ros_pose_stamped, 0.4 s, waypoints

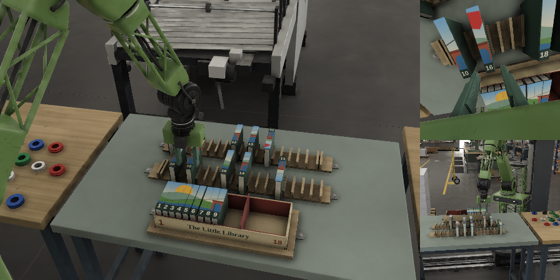R 729 68 100, 1 -1 -100, 59 -81 1, 42. Base. Camera 199 -758 933, 48 64 -61, 77 -63 -6
pose: {position: {x: 0.7288, y: 0.0675, z: 0.1000}, orientation: {x: 0.951, y: 0.308, z: 0.001, w: 0.005}}
gripper: {position: 0.0425}
base: {forward: 0.0000, left: 0.0000, turn_left: 0.000}

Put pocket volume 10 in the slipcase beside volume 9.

pose: {position: {x: 0.7381, y: 0.1390, z: 0.0961}, orientation: {x: 0.951, y: 0.308, z: 0.001, w: 0.000}}
